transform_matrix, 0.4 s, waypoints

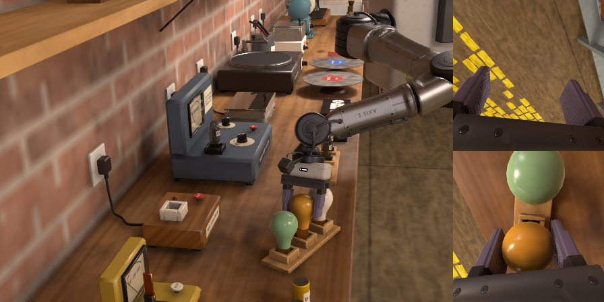R 440 -500 94, 29 -20 -93, -55 -83 1, 57. L 521 4 290, 2 -6 -100, -90 -44 1, 94. Camera 1547 -838 679, -92 15 -36, 17 98 -4
right matrix: 0.781 -0.552 0.293 0.440 -0.514 -0.834 -0.202 -0.500 0.356 0.007 -0.935 0.094; gripper: 0.057
left matrix: 0.437 -0.899 0.022 0.521 -0.897 -0.437 -0.063 0.004 0.066 0.008 -0.998 0.290; gripper: 0.094

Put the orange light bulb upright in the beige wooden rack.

right matrix: 0.781 -0.552 0.293 0.440 -0.514 -0.834 -0.202 -0.500 0.356 0.008 -0.935 0.082; gripper: 0.049
left matrix: 0.437 -0.899 0.022 0.521 -0.897 -0.437 -0.063 0.004 0.067 0.008 -0.998 0.290
